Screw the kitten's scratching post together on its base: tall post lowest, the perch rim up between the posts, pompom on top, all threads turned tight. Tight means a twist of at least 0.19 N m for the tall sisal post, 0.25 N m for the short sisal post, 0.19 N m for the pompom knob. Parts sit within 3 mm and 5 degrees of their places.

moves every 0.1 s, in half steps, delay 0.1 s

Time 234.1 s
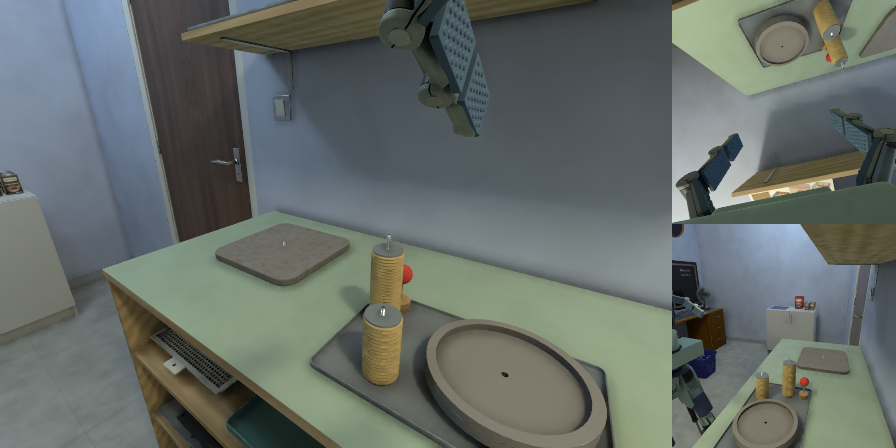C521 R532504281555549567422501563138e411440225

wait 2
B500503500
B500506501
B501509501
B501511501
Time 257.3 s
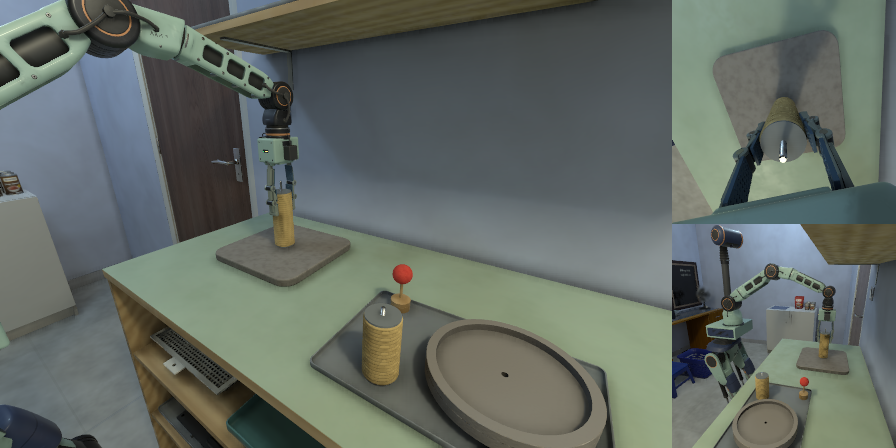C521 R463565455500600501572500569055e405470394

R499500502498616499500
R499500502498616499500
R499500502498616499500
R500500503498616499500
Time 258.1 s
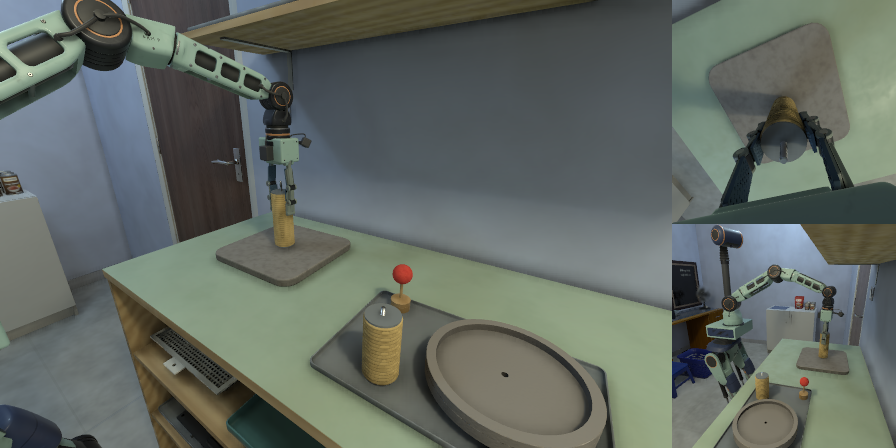C521 R463565455499600500558501418055e397473401

R502500501500614497500
R502500501497614498500
R502500501497616498500
R502500501497616498500
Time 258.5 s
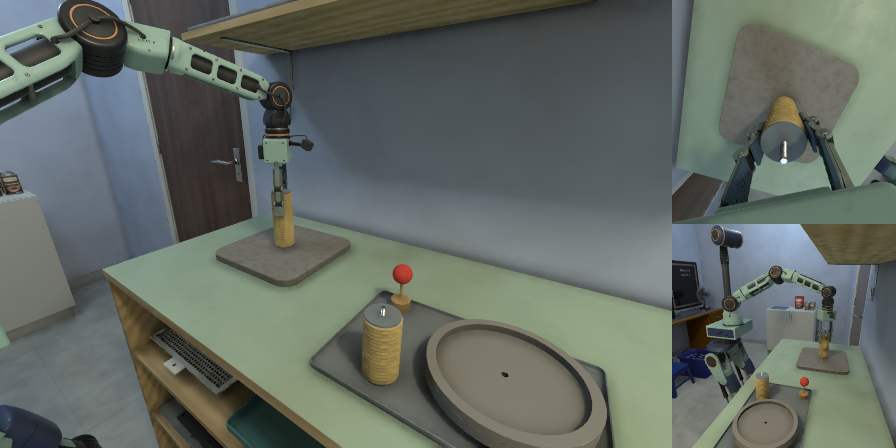C521 R463565455500600501476501403055e394475404

R502500501496616499500e484522521
R502500501497614500500
R502500501497614500500
R502500501497614500500
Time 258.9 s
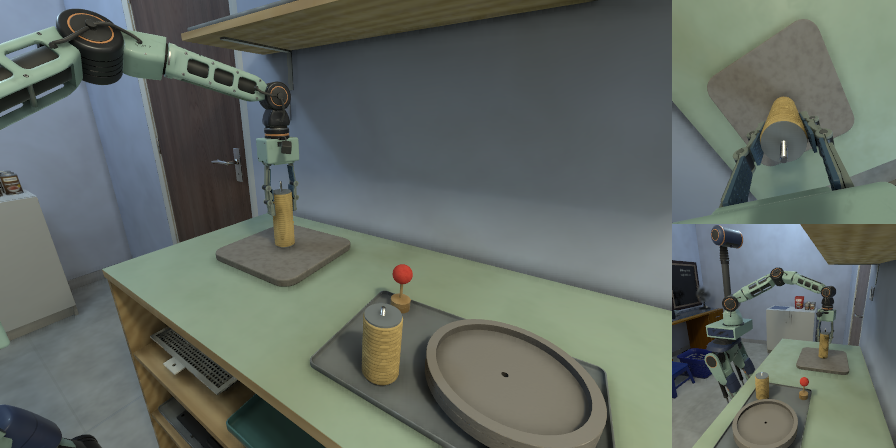C521 R463565455501600501411501454055e390478407

R502500501497614500500
R500500500499614502500e491524515
R501500498500614500500
R500500500500608500500
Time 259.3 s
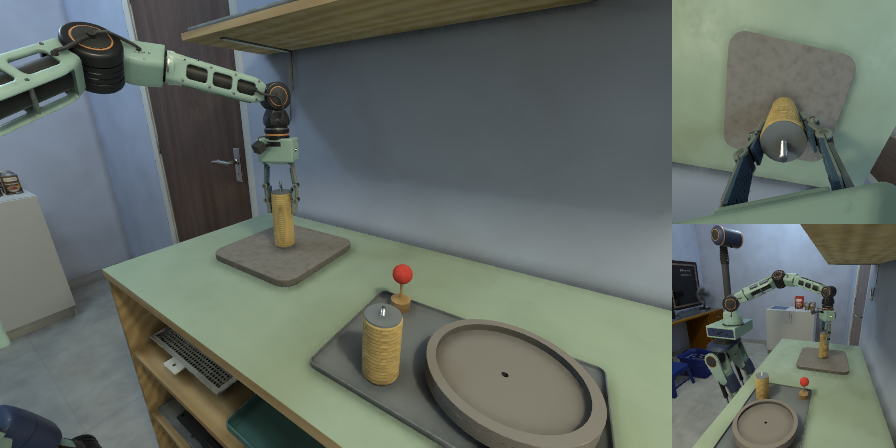C521 R463565455501600501407500537055e388482410

R500500500499570502500
R500500500499530502513
R500500500500510500500
R501500498500498500500
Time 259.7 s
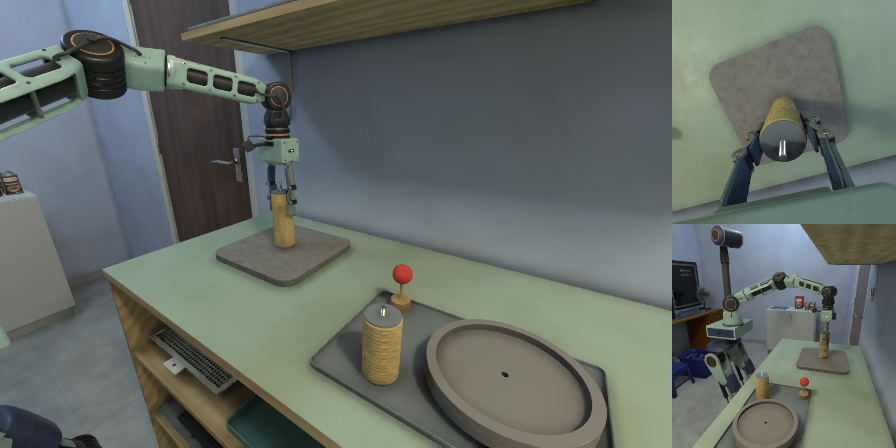C521 R463565455500600500425500566068e388483411

R501500498500454500500
R500500500500408500500
R500500500500384500500
R500500500500380500500e510486490
